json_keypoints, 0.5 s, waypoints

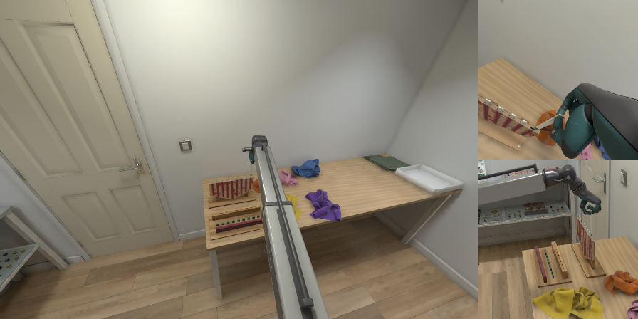R 911 -147 1114, -6 0 -100, 99 -9 -6, 0, tips 17 40 104, 20 51 102, 7 32 71, -8 29 64, -17 31 56. Base. Camera 42 150 1694, 83 -20 -51, -23 -97 0
{"arm": {"points": [918.0, -146.3, 1234.1, 900.6, -145.6, 1114.9, 920.5, -147.5, 1113.7], "thumb": [17.4, 40.2, 103.5], "index": [20.1, 51.3, 102.1], "middle": [6.7, 31.8, 70.7], "ring": [-7.8, 28.6, 64.1], "little": [-17.0, 31.4, 56.1]}, "base": [0.0, 0.0, 0.000]}

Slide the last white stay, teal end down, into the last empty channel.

{"arm": {"points": [919.2, -142.8, 1224.5, 901.9, -142.1, 1105.3, 921.7, -144.0, 1104.1], "thumb": [21.4, 60.2, 87.5], "index": [23.8, 35.4, 88.5], "middle": [6.7, 32.8, 69.7], "ring": [-8.0, 28.6, 62.9], "little": [-16.5, 31.3, 57.3]}, "base": [0.0, 0.1, 0.000]}
